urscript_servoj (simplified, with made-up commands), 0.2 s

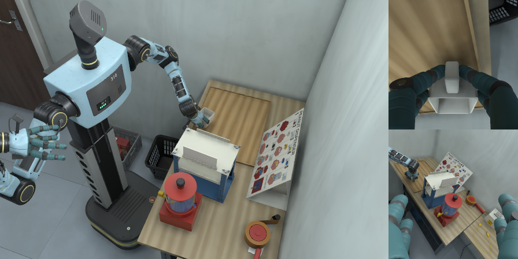R joints 15 56 69 124 -46 111 -112, 247 -332 622, 51 75 -41, 85 -41 33, 112, tips 19 -66 131, 19 66 131, -19 66 131, -19 -66 131. L joints -9 51 -27 116 16 -96 35, 319 374 81, 3 45 -89, -100 6 0, 10, tips 19 12 131, 19 -15 131, -19 -41 131, -19 40 131. Torso joints 904. Base. Camera 938 -624 1480, -34 52 -78, 83 56 2
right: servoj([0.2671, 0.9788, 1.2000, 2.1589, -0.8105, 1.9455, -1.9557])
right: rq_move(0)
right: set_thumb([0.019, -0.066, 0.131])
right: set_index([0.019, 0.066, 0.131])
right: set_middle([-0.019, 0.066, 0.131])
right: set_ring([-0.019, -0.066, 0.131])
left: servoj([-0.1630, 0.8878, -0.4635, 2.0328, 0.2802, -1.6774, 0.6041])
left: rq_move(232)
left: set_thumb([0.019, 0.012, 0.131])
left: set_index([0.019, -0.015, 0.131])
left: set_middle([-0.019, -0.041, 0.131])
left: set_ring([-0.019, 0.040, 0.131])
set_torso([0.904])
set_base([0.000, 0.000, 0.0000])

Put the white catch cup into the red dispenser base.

right: servoj([0.2676, 0.9814, 1.1990, 2.1574, -0.8102, 1.9443, -1.9555])
left: servoj([-0.1308, 0.9238, -0.5092, 2.0339, 0.3113, -1.6698, 0.6398])
left: rq_move(255)
left: set_thumb([0.019, -0.003, 0.125])
left: set_index([0.019, 0.007, 0.120])
left: set_middle([-0.019, -0.016, 0.127])
left: set_ring([-0.019, 0.017, 0.128])
set_base([0.000, 0.000, 0.0001])
